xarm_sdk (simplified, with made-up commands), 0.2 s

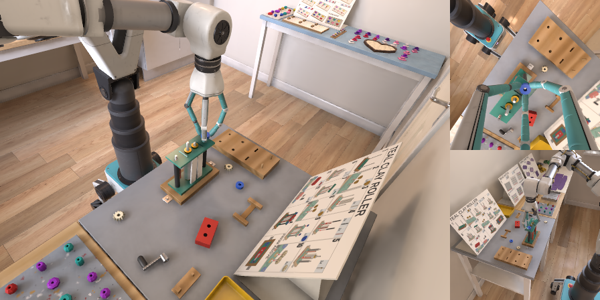R 470 -29 159, 1 1 -100, 99 14 1, 20, tips 0 -15 199, 15 9 199, -15 9 199. Base. Camera 835 -450 637, -41 60 -69, 76 64 10
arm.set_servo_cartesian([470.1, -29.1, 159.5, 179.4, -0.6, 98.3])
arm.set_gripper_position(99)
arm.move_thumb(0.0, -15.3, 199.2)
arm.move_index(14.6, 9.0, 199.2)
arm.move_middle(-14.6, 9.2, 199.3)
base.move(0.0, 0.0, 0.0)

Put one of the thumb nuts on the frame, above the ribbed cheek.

arm.set_servo_cartesian([470.0, -29.0, 154.3, 179.5, -0.6, 83.2])
arm.set_gripper_position(22)
arm.move_thumb(0.0, -1.7, 194.4)
arm.move_index(-3.4, -1.6, 192.2)
arm.move_middle(3.3, -1.0, 192.3)
base.move(0.0, 0.1, 0.0)
